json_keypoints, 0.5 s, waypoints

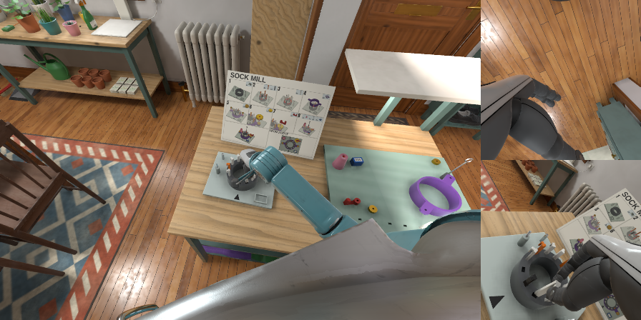R 443 -184 906, 1 0 -100, 100 -9 1, 1, tips 15 34 124, 16 56 125, 6 45 62. L -258 381 718, -95 20 -25, -27 -9 96, 96, tips 15 12 123, 21 -106 124, 4 -106 125. Base. Head -21 54. Camera 96 -26 1504, 55 -21 -81, -36 -93 0
{"right": {"points": [441.3, -184.5, 1025.6, 432.0, -183.1, 905.5, 453.4, -185.0, 905.7], "thumb": [14.9, 34.2, 124.1], "index": [16.0, 56.2, 125.4], "middle": [6.4, 45.1, 62.4]}, "left": {"points": [-144.5, 356.8, 747.4, -273.7, 376.0, 773.6, -242.7, 386.5, 662.3], "thumb": [15.2, 12.0, 123.1], "index": [21.2, -105.7, 124.2], "middle": [4.1, -106.2, 125.3]}, "base": [0.0, 0.0, 0.000], "head": [-0.364, 0.942]}

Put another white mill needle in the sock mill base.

{"right": {"points": [442.2, -183.7, 1018.4, 433.0, -182.7, 898.4, 452.9, -184.5, 898.5], "thumb": [17.1, 46.8, 119.9], "index": [18.3, 43.7, 120.6], "middle": [6.4, 45.1, 62.2]}, "left": {"points": [-144.6, 356.8, 747.4, -273.8, 376.0, 773.6, -242.8, 386.5, 662.3]}}
